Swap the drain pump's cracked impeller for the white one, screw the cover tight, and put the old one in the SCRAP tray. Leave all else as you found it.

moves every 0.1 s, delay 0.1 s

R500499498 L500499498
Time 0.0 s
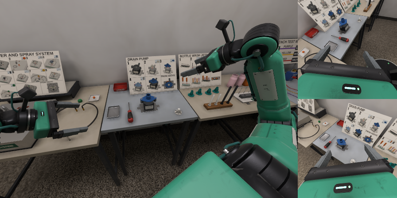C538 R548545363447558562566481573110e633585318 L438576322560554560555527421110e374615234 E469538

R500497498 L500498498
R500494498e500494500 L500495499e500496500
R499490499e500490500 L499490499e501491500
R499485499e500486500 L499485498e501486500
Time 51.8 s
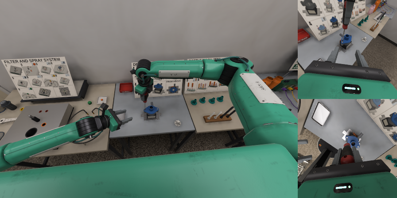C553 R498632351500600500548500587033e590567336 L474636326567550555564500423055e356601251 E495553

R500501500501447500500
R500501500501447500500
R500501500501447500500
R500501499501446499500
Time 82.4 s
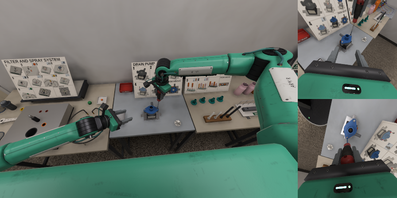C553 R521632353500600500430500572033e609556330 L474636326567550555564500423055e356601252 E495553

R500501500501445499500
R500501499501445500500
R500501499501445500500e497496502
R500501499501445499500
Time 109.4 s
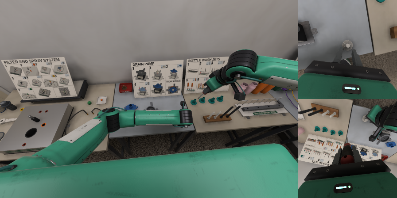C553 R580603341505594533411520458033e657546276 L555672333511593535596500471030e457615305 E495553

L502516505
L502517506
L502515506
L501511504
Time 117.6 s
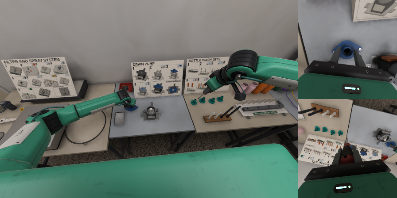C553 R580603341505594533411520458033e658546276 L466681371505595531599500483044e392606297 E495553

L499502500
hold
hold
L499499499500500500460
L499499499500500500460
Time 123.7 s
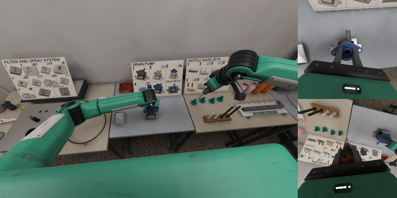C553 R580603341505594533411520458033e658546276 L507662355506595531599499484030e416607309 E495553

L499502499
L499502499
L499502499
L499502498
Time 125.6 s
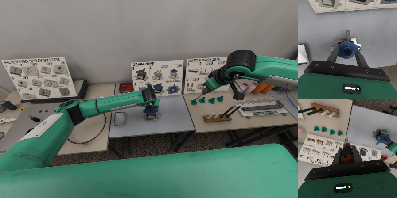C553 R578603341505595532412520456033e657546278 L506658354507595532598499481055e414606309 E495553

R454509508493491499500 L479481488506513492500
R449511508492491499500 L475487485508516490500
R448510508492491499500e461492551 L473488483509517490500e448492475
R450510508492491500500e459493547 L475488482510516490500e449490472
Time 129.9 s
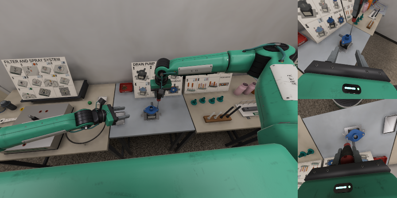C553 R520632353500600500400500502033e608552331 L471636331574550546553500415055e352585262 E495553

R503501499499555500500
R503501499499555501500e501503500
R503501498500555500500
R503501497500555500500
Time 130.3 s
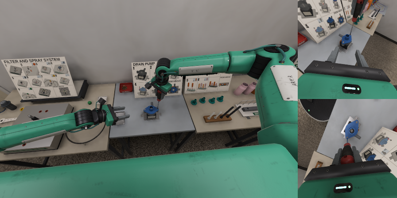C553 R521632353500600500434500575033e608553330 L471636331574550546553500415055e352584262 E495553

R503501497500554500500
R502501497499554500500e500504500
R502501497499555500500
R501501496499555500500
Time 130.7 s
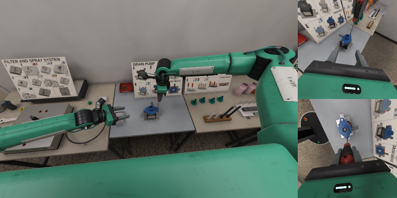C553 R521632352500600500511500599033e609555330 L470636331574550546553500415055e352585262 E495553

R501501496499554500500e500504500
R501501497499554500500e498501501
R500501497499555500500
R500501497499555500500
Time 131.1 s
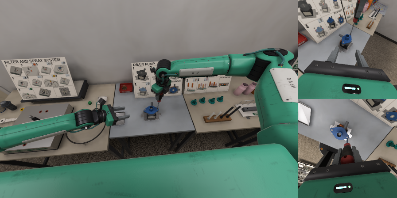C553 R521633352499600500581500559033e610556330 L470637331574550546553500415055e352585262 E495553

R500501497499554500500
R500501498499554501500e497505501
R499501498499554501500
R499501499499554500500
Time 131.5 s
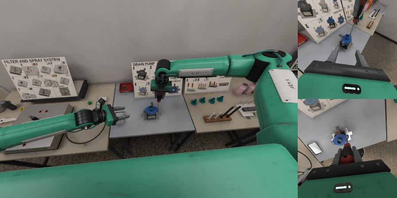C553 R520632351499600501598501479033e609557329 L471636331574550546553500415055e352584262 E495553

R499501499499554500500
R500501499499555501500e497503501
R500501500499555501500
R500501500499550501500
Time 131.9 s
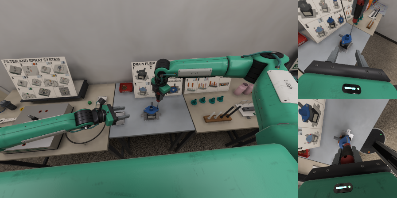C553 R520632352500600501550501414033e609559330 L471636331574550546553500415055e352584262 E495553

R500498499499531501500
R501495499499509500500
R501495498500487500500
R501497498500471500500
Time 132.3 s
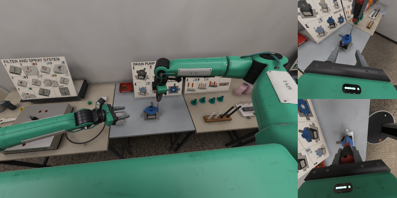C553 R520631352500600500519500402033e609560329 L471636331574550546553500415055e352584261 E495553

R501498498500459500500
R502499498501450500500e500495500
R502499498501447500500
R502499498501446500500
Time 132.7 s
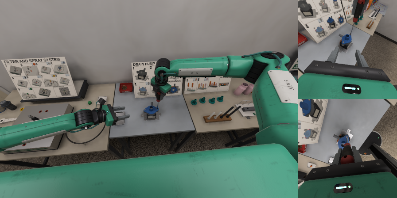C553 R520632351500600500575500434033e609559329 L470637331574550546553500415055e352585261 E495553

R503500498501446499500
R503499499501446499500e498496501
R502498499500445500500
R502498500500445500500
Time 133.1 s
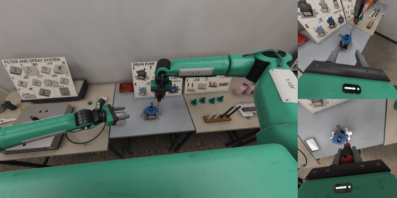C553 R521631351500600500599500511033e609557329 L471636331574550546553500415055e352585261 E495553

R502499500500446500500e498495501
R502499500500446500500
R502499500501446500500
R501499501501446500500
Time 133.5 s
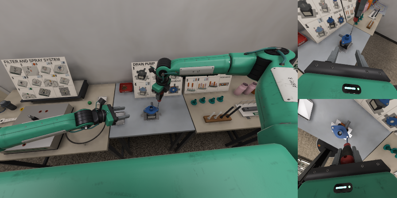C553 R521631352500600500559501581033e610555329 L471636331574550546553500415055e352585261 E495553

R501499501501445500500
R501499501501445499500e496495502
R500499500500446499500
R499499500500446500500
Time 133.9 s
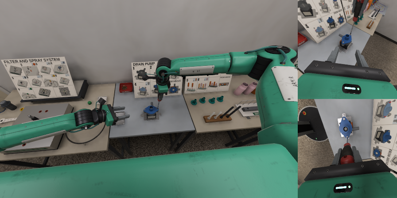C553 R521631352500600500479500598033e609554329 L470636331574550546553500415055e352585261 E495553

R500499500500446500500
R500499500501446500500e497497502
R499499500501445500500
R499498499500445499500
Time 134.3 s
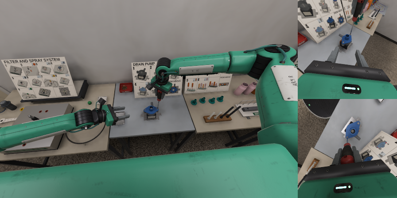C553 R521632353499600500414499551033e609554330 L470637331574550546553500415055e352585261 E495553

R499499498500446499500
R499499499501450500500
R500499499500469500500e497497501
R501499499500489500500
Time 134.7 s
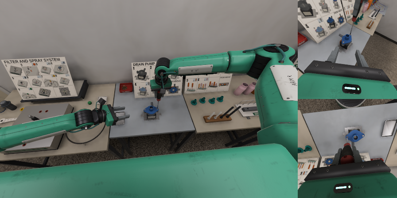C553 R520632353500600500403500477033e608553330 L471637331574550546553500415055e352585261 E495553

hold
hold
R500502498
R500505499500501500500
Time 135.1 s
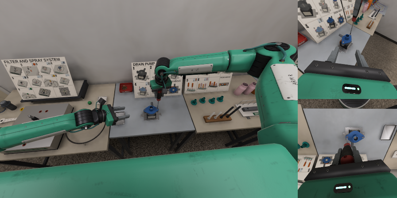C553 R520632353500600500404500473033e608552330 L471636331574550546553500415055e352585261 E495553

R501503499500507500500
R502501499500516500500
R502501499500531500500
R503501499500545500500
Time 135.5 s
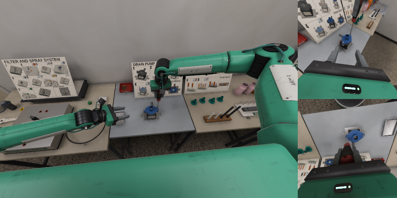C553 R520633353500600500400500490033e608553331 L471636331574550546553500415055e352585262 E495553

R503501499500551500500
R503501499500552500500e501501500
R503501498500552501500
R503501498500552500500
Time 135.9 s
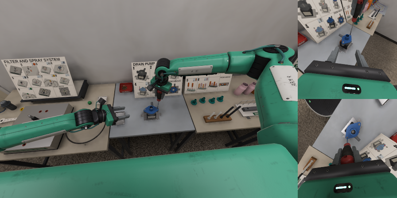C553 R521632353500600500421500562033e608554330 L471636331574550546553500415055e352584262 E495553

R503501498499552500500
R503501497499552500500
R502501497500552500500e500503500
R502501497500552500500
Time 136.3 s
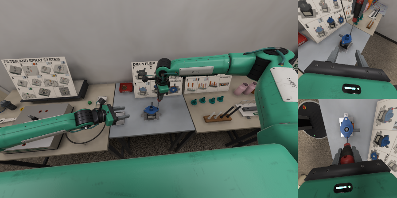C553 R521632352500600500488500599033e609555330 L471636331574550546553500415055e352584261 E495553

R502501497499553500500
R501501497499553500500e500504500
R501501497499552500500
R500501497499552500500
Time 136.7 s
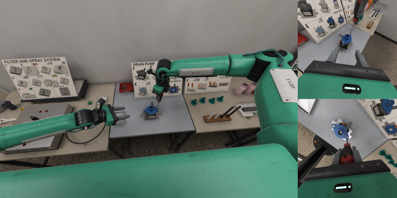C553 R521633352499600500562500578033e610557329 L471637331574550546553500415055e352585261 E495553

R500501497499552500500e498503501
R500501497499551500500
R500501498499551500500
R499501498499552500500
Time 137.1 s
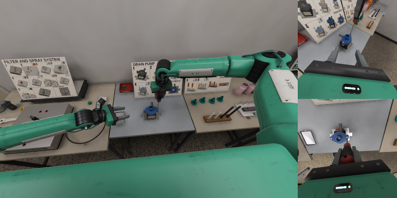C553 R521633351500600501599500511033e610558329 L471636331574550546553500415055e352585262 E495553

R499501498499552500500e498504501
R500501499499552501500
R500501499499552501500
R499501499499552501500
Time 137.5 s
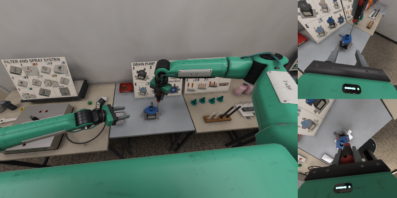C553 R520633352500600501578500437033e609560329 L471636331574550546553500415055e352585262 E495553

R499501500499552501500e497504501
R500501500499548501500
R500498499499530501500
R501496499500508500500
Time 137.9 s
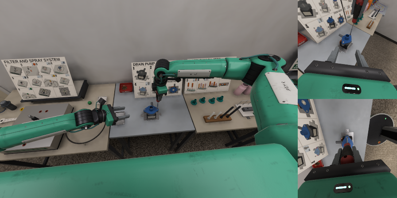C553 R519633352500600500517500402033e609562330 L471636331574550546553500415055e352585262 E495553

R501495498500487500500
R501497498500472500500
R501498498500459500500
R502499498500450500500
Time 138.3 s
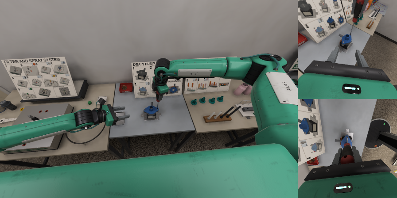C553 R520632352500600500543500410033e609561329 L471636331574550546553500415055e352585261 E495553

R502499498500447500500e501495500
R502499498501446500500
R502499498501445500500
R503499499501446500500e501495500
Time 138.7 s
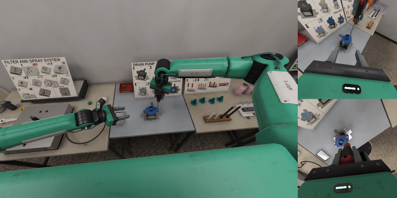C553 R520632351500600500595500469033e609560329 L470637331574550546553500415055e352585261 E495553

R503498499501446500500
R502499499501446499500
R502499500500446499500
R502499501500445500500e498495501
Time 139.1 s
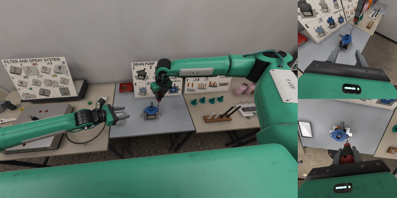C553 R521632351500600500587500549033e610558329 L471636331574550546553500415055e352585261 E495553

R502499501500445500500
R502499500501446500500
R501499500501446500500
R500499501500445500500
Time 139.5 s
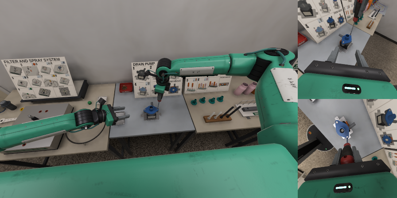C553 R522632352500600500522500598033e610556329 L471636331574550546553500415055e352585261 E495553

R500499501500445499500e497494502
R500498500501446499500
R499498500501446500500
R499499500500446500500
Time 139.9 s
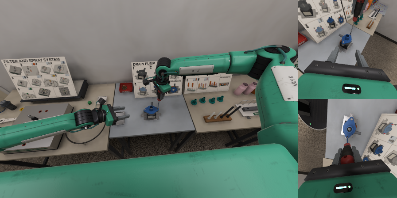C553 R521631353500600500442500582033e609554330 L471636331574550546553500415055e352584261 E495553

R500499500500446499500
R499499499500445499500e496497502
R499499499500445500500
R499499499500450500500
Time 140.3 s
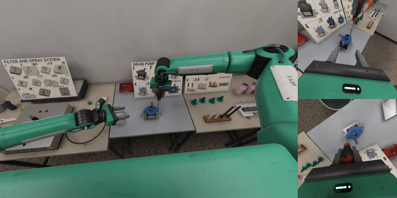C553 R520632353500600500401500512033e608554330 L470636331574550546553500415055e352585261 E495553

R500499498501469500500
R500499498501489500500
hold
hold
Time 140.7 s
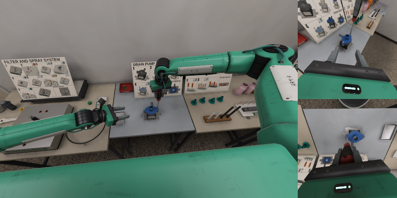C553 R520632353500600500404500474033e608554330 L471637331574550546553500415055e352585261 E495553

R501502499
R501505499500502500500
R501504500500514500500
R502501499500528500500e498500501
R502501499500541501500
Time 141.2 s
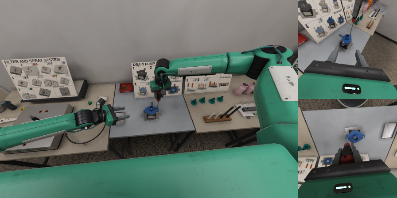C553 R520633353500600500402500483033e608555331 L471637331574550546553500415055e352585262 E495553

R503502499500550501500
R503502499499554501500
R503502499499556501500e500502500
R502502498500555500500
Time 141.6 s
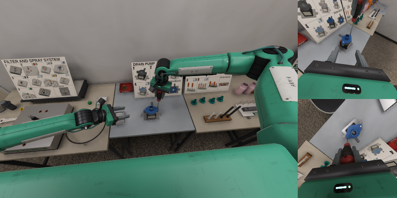C553 R521633353500600500414500551033e609555330 L471636331574550546553500415055e352584262 E495553

R502502497500555500500
R502502497500555500500
R502502497500555501500
R502502497500555501500
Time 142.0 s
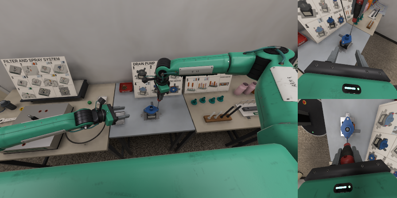C553 R521632353500600500480500598032e609555330 L471636331574550546553500415055e352584262 E495553

R501502497499555501500
R501502497499555500500e500503500
R500502497499555500500
R500502497499555500500
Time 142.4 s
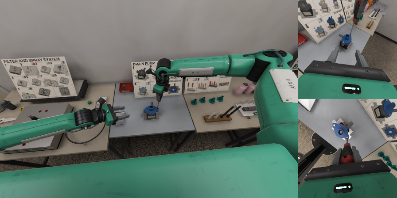C553 R521633352500600500559500581032e610557329 L470636331574550546553500415055e352584262 E495553

R500502497499555500500 L501500499
R500502498499556501500e497504501
R499502498499556501500
R499502498499555500500
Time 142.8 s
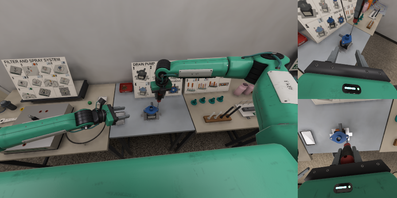C553 R521633352500600500599500510032e610559329 L470636331574550546553500415055e352584262 E495553

R499502499499555500500
R499502499499555501500
R500502499500555501500
R500502500500555501500e499504500
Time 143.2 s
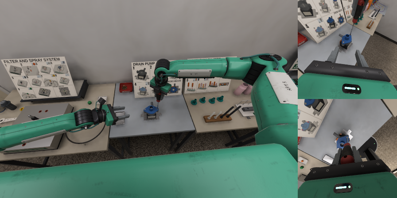C553 R520632352500600500574500433032e609561330 L471636331574550546553500415055e352584262 E495553

R500501500499551501500
R500498500499532500500
R500496499500509500500
R501495498500488500500
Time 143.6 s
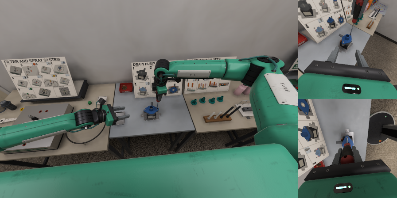C553 R519633352500600500516500401033e609563329 L470636331574550546553500415055e352585262 E495553

R501497497500472500500
R502498497500459500500
R502499498500450500500
R502499499501447500500e499493501
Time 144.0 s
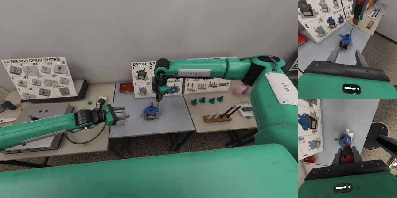C553 R520632351500600500551500414033e609562329 L470636331574550546553500415055e352585262 E495553

R502499498501446500500
R503499498500446500500
R503499499500446500500
R502499499501446500500
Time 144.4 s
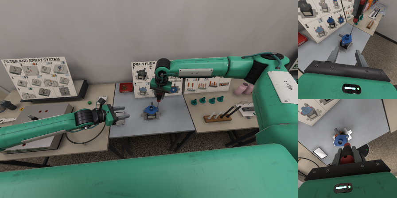C553 R520632351500600500598500479033e610560329 L471636331574550546553500415055e352584261 E495553

R502499500501445500500e498495501
R502499500501445500500
R502499500501446500500
R502499500501446499500
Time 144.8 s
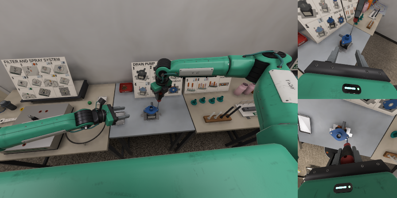C553 R521632351500600500581500559033e610558329 L470636331574550546553500415055e352584261 E495553

R502499501500446499500e496495502
R501499501500446500500
R500499501500445500500
R500499500500445500500
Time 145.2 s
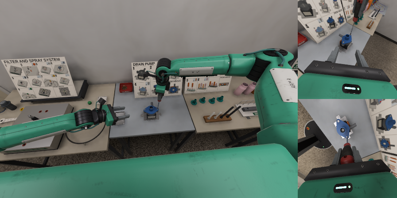C553 R521632352500600500511500599033e610557329 L470636331574550546553500415055e352585261 E495553

R500498500501446500500e496494502
R499499500501446500500
R499499500500446499500
R499499499500446499500
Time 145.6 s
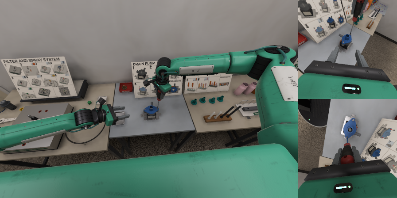C553 R521631353499600500434500575033e609554330 L470636331574550546553500415055e352584261 E495553

R500499499501445500500
R500499499501445500500e498496501
R499499499500450499500
R499498499500469499500
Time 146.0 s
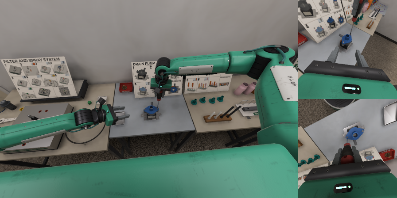C553 R520632353500600500400500501033e608554330 L470636331574550546553500415055e352584261 E495553

R500499498500489500500
hold
R501499499
hold
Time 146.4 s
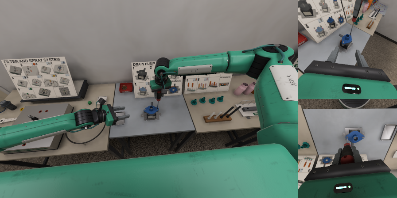C553 R520632353500600500404500474033e608553330 L470636331574550546553500415055e352584261 E495553

R501502499
R500505499500502500500
R501504499500514500500
R502502499500528501500
R503502499500542501500
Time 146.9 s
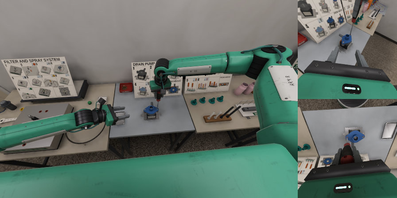C553 R520633353500600500402500482033e607554331 L470636331574550546553500415055e352584262 E495553

R503502499500551500500
R503502499500554500500e500503500
R503502498500555501500
R503502498500555501500
